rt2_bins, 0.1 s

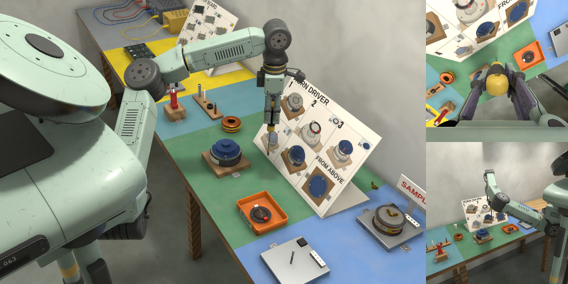R 755 26 270, 3 -3 -100, -72 -69 -1, 31. Base. Camera -5 -594 924, 51 60 -62, 76 -65 0

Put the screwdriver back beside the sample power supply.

0 128 107 128 127 126 158 254 128 128 128
